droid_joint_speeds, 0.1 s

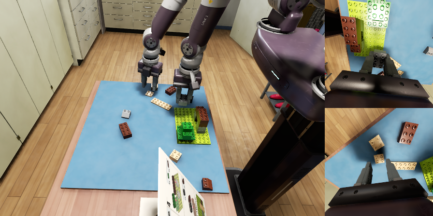R joints -1 57 37 58 -1 28 -68, 514 -186 941, 1 0 -100, -93 36 -1, 41. L joints -36 52 17 96 -2 15 -56, 378 -42 992, 1 1 -100, 100 -8 1, 31. Torso joints 919. Base. Camera 495 541 1495, -5 -72 -69, -100 0 7

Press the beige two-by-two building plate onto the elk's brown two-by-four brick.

[0.00, 0.01, -0.01, -0.01, 0.00, 0.01, 0.00, 0.57, -0.37, -0.31, 0.25, 0.51, -0.04, -0.47, 0.63, 1.00, -0.001, 0.000, 0.000, 0.00]
